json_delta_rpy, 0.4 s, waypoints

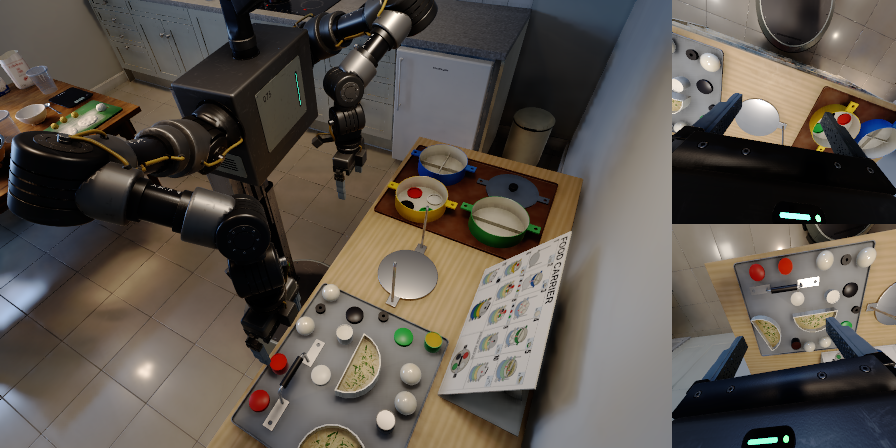R 385 -503 325, 0 0 -100, 0 100 0, 110. L 317 -7 271, 0 0 -100, 0 100 0, 110. Base. Camera 670 -748 1013, -33 58 -75, 91 42 -7

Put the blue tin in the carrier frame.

{"right": {"position": {"x": -0.3, "y": -0.6, "z": -0.1}}, "left": {"position": {"x": 2.4, "y": 8.1, "z": -4.0}, "rotation": {"roll": 0.0, "pitch": 0.0, "yaw": 3.0}, "grip": 0.64}}
